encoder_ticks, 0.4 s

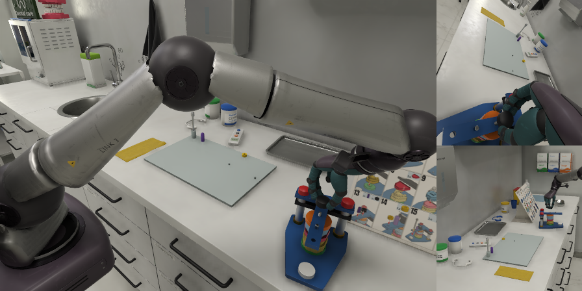R joints 50 55 -1 50 34 92 -118, 496 -376 166, 0 1 -100, 46 89 1, 24, tips 15 27 124, 23 66 125, 6 66 125, -10 42 58, -22 41 53. Torso joints 680. Base. Camera -4 -484 549, 68 56 -48, 63 -77 -1
2620,2676,2037,2617,2440,3091,705,24,15,27,124,23,66,125,6,66,125,-10,42,58,-22,41,53,680,0,0,2048

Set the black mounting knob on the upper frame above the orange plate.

2610,2694,2032,2617,2430,3078,708,9,16,33,123,23,63,124,6,63,124,-11,42,57,-21,41,53,680,0,0,2048
